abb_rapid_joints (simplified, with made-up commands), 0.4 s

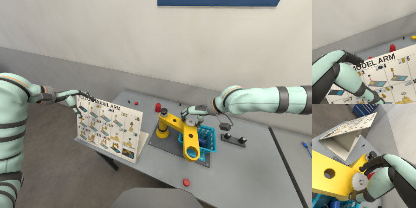R joints 98 80 -100 128 98 -35 18, 401 -145 241, 1 2 -100, 49 87 3, 49, tips 13 8 105, 21 69 105, 6 70 106. L joints 23 49 20 122 114 -121 75, 419 309 309, -3 -42 -91, -100 9 0, 81, tips 13 10 103, 18 -89 104, 3 -90 105. Torso joints 299. Base. Head 2 40. Camera 114 3 631, 72 2 -70, 3 -100 0
T_ROB_R: MoveAbsJ [98.3,79.7,-99.8,128.3,98.0,-34.7,17.7], v10, fine, tool0;
T_ROB_R: g_MoveTo 48.6;
T_ROB_R: Set_thumb [12.9,8.2,104.6];
T_ROB_R: Set_index [20.5,68.7,105.4];
T_ROB_R: Set_middle [5.9,70.0,105.5];
T_ROB_L: MoveAbsJ [22.8,49.0,20.2,122.4,114.2,-121.1,75.0], v10, fine, tool0;
T_ROB_L: g_MoveTo 80.6;
T_ROB_L: Set_thumb [12.7,10.4,103.3];
T_ROB_L: Set_index [17.8,-89.0,104.3];
T_ROB_L: Set_middle [3.4,-89.5,105.2];
Set_torso [298.6];
Set_base [0.0,0.0,0.0];
Set_head [1.6,40.1];

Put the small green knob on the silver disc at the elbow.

T_ROB_R: MoveAbsJ [100.6,81.0,-98.5,127.9,104.2,-37.3,15.0], v60, fine, tool0;
T_ROB_R: g_MoveTo 55.7;
T_ROB_R: Set_thumb [12.9,6.8,104.6];
T_ROB_R: Set_index [19.5,71.8,105.4];
T_ROB_R: Set_middle [5.3,72.3,105.5];
Set_base [0.0,-0.1,0.0];
